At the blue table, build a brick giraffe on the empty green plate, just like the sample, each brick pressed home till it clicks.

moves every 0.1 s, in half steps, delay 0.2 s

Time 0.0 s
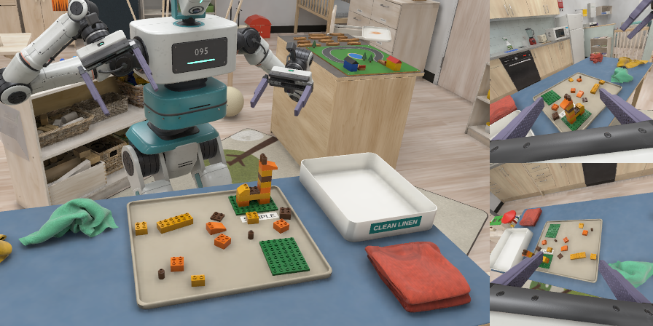C528 R432608533551574456414539466128e344610558 L527625575463534413408501539128e561650691

hold
R500496500 L500494500
R500482500e500482500 L500482500e500482500
R500466500e500466500 L500466500e498466501
R500454500e500454500 L500454500e502456499
R500450500e499450498 L500450500e505454496
R500450500e501450497 L500452500e505454496
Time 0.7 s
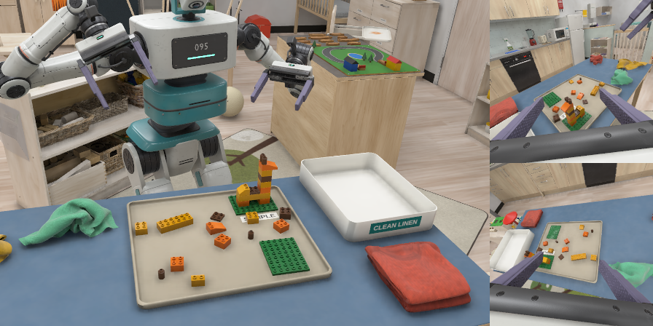C528 R432603533551574456414539466128e344606558 L527620575463534413408501539128e561646690

R500458500e500458500 L500458500e502458499
R500462500e500462500 L500462500e498462501
R500464500e500464500 L500462500e496462502
R500472500e499472503 L500472500e493464508
R500488500 L500486500e493480508
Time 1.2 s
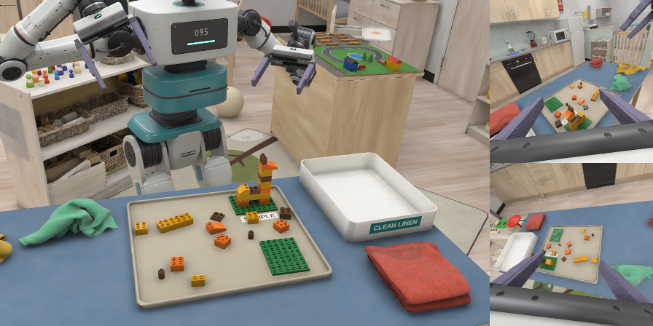C528 R432591533551574456414539466128e344593558 L527609575463534414408501539128e562634690

L500498500
hold
R500498500
hold
B500500501
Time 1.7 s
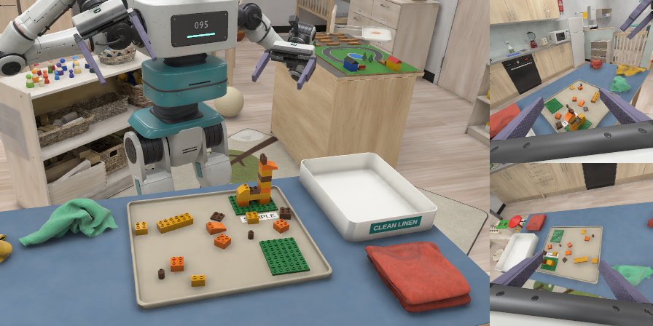C528 R432588533551574456414539466128e344589558 L527605575463534413408501539128e561630691

B506500509
B517500525
B528501542
R506502495 B536502554
L503502501 B540502559
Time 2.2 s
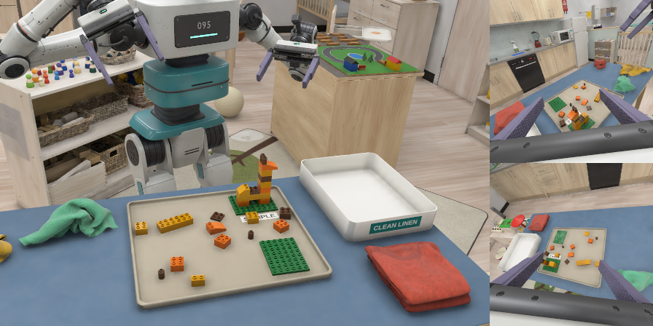C528 R441587529553574459416539462128e349589552 L533604576468534412406501535128e561630692

R503500501 L501500502 B538502556
B530501545
B519501529
R495498503 B507500512
L496498500
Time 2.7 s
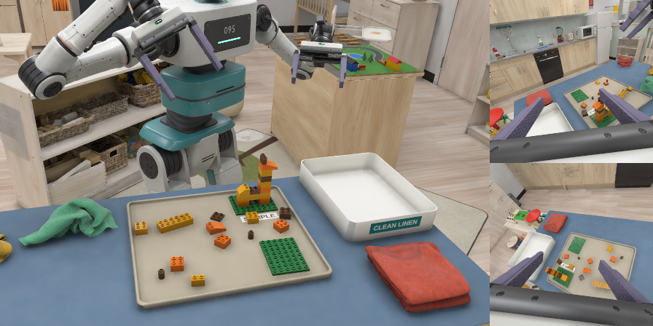C528 R478588515560575470425538446128e383589520 L559605579486534407401501516128e563630700

R494498501
hold
hold
hold
hold
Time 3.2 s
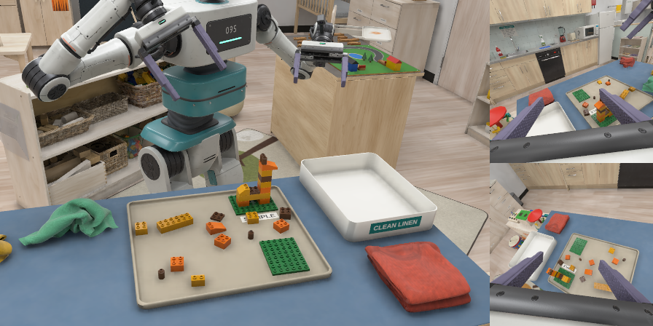C528 R479588515560574471426539445128e386589517 L560605580486534407401501515128e563630700

R497518488496492502460
R495536476493484503460
R493544466491478504460
R493544461491476504500
R492542460488476503500
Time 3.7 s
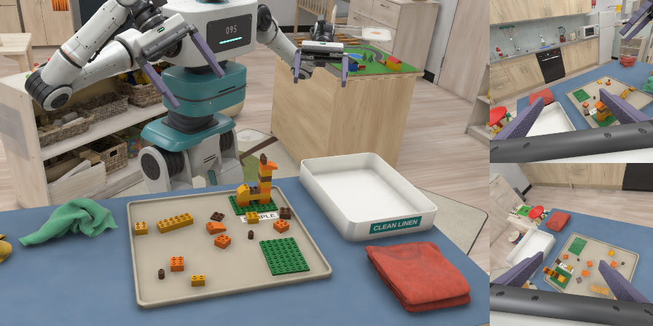C528 R478593511561574473430535438128e386596518 L560605580487534407401501515128e563630700

R490542460486476504460
R490540460486476504460
R493538461486476502500
R493538461486476502500
R493538461487476500500
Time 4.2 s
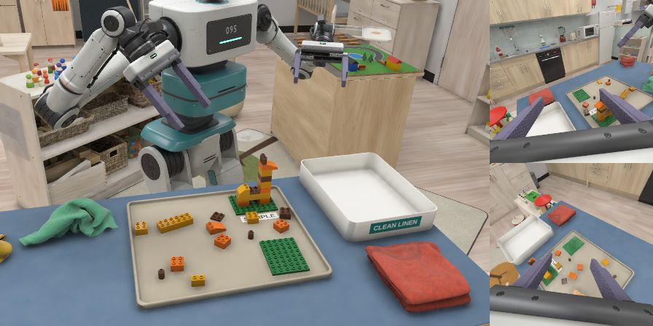C528 R476603502564574480445527421088e386612526 L560605580487534407401501515128e563630700

R493536461487476500500
R493538461487478500500
R493540461486478498500e497520521
R491542462487476495500
R492544464489476494500
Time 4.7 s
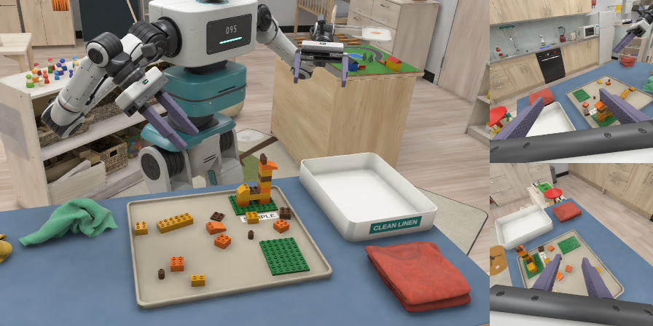C528 R474615490569571487467515407049e387620531 L560605580487534407401501515128e563630700

R495548465489478494500
R495554465489478494500
R493558466490478493500
R493566466492478493500
R494576468492478493500
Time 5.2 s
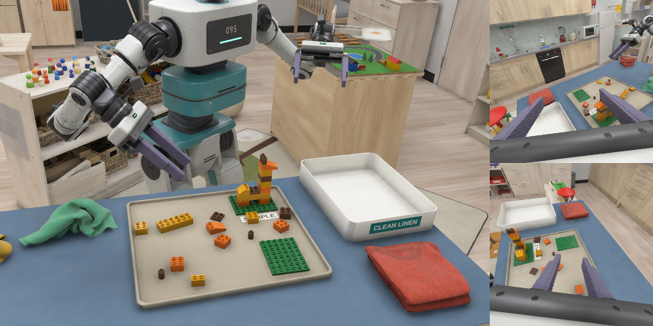C528 R472629480575566496489506401049e388625536 L560605580487534407401501515128e563630700

R495586471492480493500
R494594474494484492500
R494600478497488495500
R497598484498490496500
R498588490496494497500
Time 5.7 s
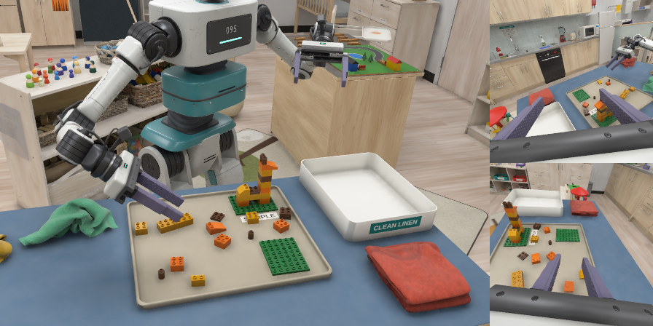C528 R470649473579561506507501400049e392630536 L560605580487534407401501515128e563630700

R499576494e520520506
R499560498498500501500e518518505
R499544498
R500524500
hold
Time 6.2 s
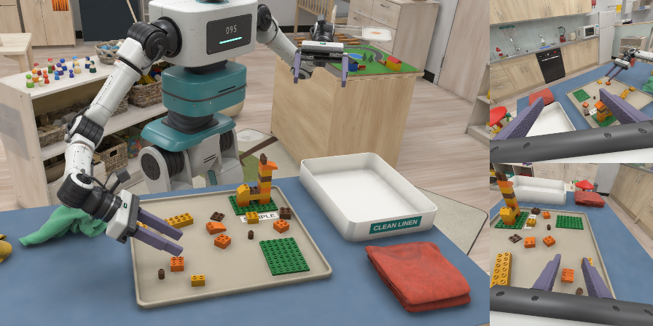C528 R470672470581558510513500401049e398634536 L560605580487534407401501515128e563630700

hold
hold
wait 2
R497498499
hold
hold
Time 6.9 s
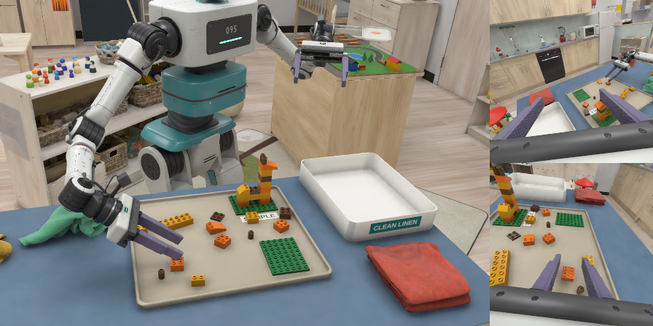C528 R470675470580559510512499401049e398635537 L560605580487534407401501515128e563630700

hold
R502524504503498501500
R504546505503496501500
R504546503
R500536500500498500500
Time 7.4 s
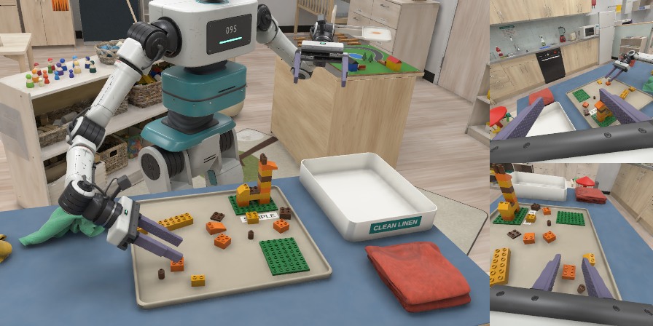C528 R470678471580559511513501401049e399635536 L560605580487534407401501515128e563630700

R500524500
R500516500
hold
hold
R500500500500500500460
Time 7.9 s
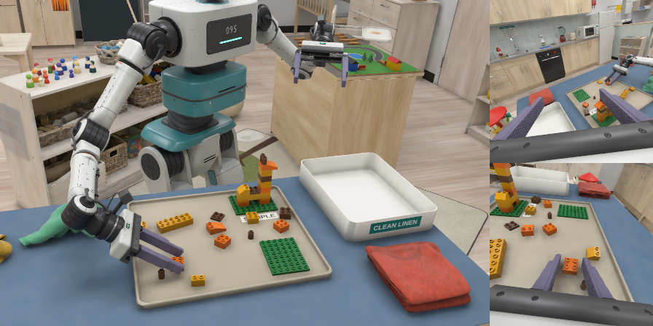C528 R470686471580559513515501401049e402636535 L560605580487534407401501515128e563630700

R500500500500500500460
R500500500500500500460
hold
R500500500500500500465
hold
hold
